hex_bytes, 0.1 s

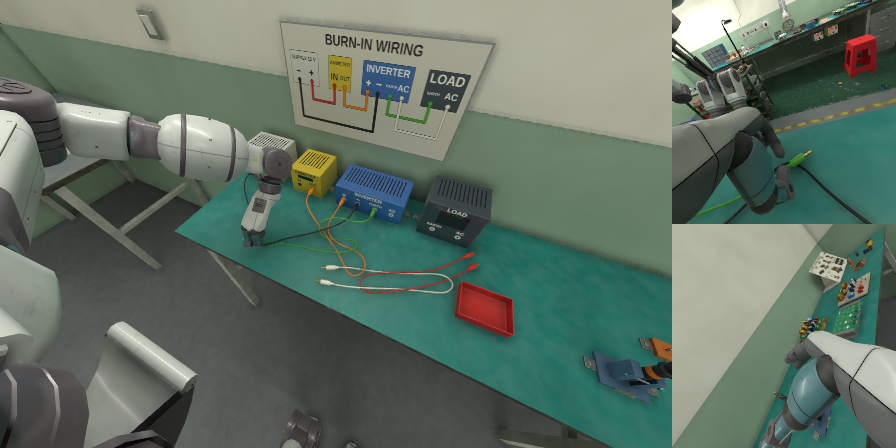R 590 321 -98, -2 19 98, 99 13 -1, 119, tips 21 -14 152, 30 130 154, 6 130 155. L -253 593 431, -17 98 4, 18 0 98, 6, tips 24 -39 133, 27 -77 136, 9 -55 93. Base. Head 26 51. Camera 623, 0 77 63, 100 0 0

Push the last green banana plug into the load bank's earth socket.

8008008008008008000008008008008008008008008008008277EA82780D82A7E5F25800800800800800800800800800800800800800800
